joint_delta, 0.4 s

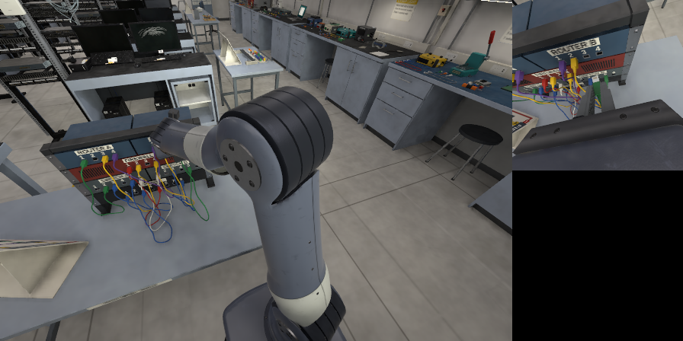R joints -25 24 86 -27 31 38, 598 197 321, 69 7 -72, 10 -100 0, 13. Torso joints 525. Base. Head -20 45. Camera 17 126 753, 66 -24 -71, -34 -94 0

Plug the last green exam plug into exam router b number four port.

R507549459422505606487 B500500500
